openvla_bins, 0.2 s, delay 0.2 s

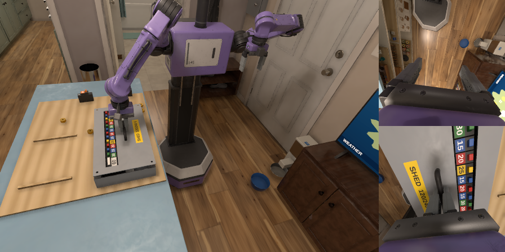R -290 9 903, -9 76 65, -94 14 -30, 11. L 310 -294 1027, -9 75 66, 95 -14 29, 94. Base. Camera 1562, 9 -75 -66

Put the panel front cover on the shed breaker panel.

128 131 131 128 128 128 0 128 128 128 128 128 128 255 128 128 128
